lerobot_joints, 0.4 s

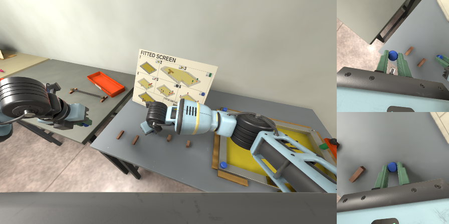R joints 88 6 -86 88 -127 76 45, 490 87 16, 28 22 -93, 61 -79 0, 23. L joints 99 74 -75 133 -110 87 68, 429 332 159, 36 7 -93, 17 -99 -1, 22. Torso joints 455. Base. Head 0 48. Camera 163 0 518, 67 0 -74, 0 -100 0
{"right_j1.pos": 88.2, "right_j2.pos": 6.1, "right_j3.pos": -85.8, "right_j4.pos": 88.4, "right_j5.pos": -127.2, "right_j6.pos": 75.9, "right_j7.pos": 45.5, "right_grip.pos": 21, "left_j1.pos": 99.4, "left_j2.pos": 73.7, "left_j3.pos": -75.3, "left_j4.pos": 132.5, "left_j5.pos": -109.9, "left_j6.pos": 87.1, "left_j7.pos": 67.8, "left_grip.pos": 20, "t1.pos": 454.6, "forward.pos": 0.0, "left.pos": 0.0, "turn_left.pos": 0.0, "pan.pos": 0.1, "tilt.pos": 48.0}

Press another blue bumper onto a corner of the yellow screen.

{"right_j1.pos": 93.3, "right_j2.pos": 8.2, "right_j3.pos": -81.4, "right_j4.pos": 94.9, "right_j5.pos": -122.4, "right_j6.pos": 82.9, "right_j7.pos": 47.8, "right_grip.pos": 0, "left_j1.pos": 99.4, "left_j2.pos": 73.7, "left_j3.pos": -75.3, "left_j4.pos": 132.6, "left_j5.pos": -109.9, "left_j6.pos": 87.2, "left_j7.pos": 67.8, "left_grip.pos": 0, "t1.pos": 454.6, "forward.pos": -0.1, "left.pos": -0.1, "turn_left.pos": 0.0, "pan.pos": 0.2, "tilt.pos": 48.1}
